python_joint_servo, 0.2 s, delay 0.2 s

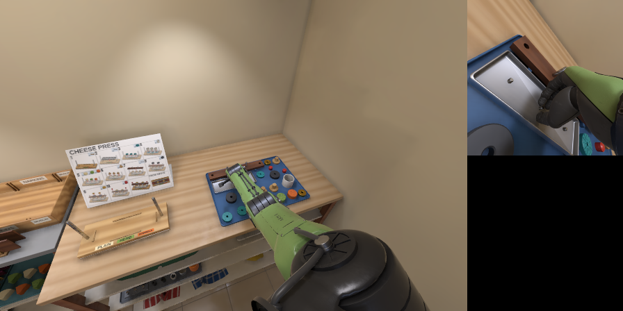R joints 36 21 35 -37 5, 618 -446 886, -7 -23 -97, 96 -30 0, 13, tips 15 33 125, 23 61 125, 7 61 125, -9 40 66. Torso joints 881. Base. Head -38 41. Camera 117 -52 1644, 59 -46 -66, -61 -79 0
arm.servo_j([0.629, 0.372, 0.610, -0.650, 0.088])
arm.gripper.move(0.013)
arm.move_thumb(0.015, 0.033, 0.125)
arm.move_index(0.023, 0.061, 0.125)
arm.move_middle(0.007, 0.061, 0.125)
arm.move_ring(-0.009, 0.040, 0.066)
torso.move(0.881)
base.move(0.000, 0.000, 0.000)
head.move(-0.661, 0.721)

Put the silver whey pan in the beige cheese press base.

arm.servo_j([0.577, 0.375, 0.698, -0.691, 0.111])
arm.move_thumb(0.015, 0.033, 0.124)
arm.move_index(0.023, 0.060, 0.125)
arm.move_middle(0.007, 0.060, 0.125)
arm.move_ring(-0.010, 0.040, 0.066)
head.move(-0.658, 0.722)
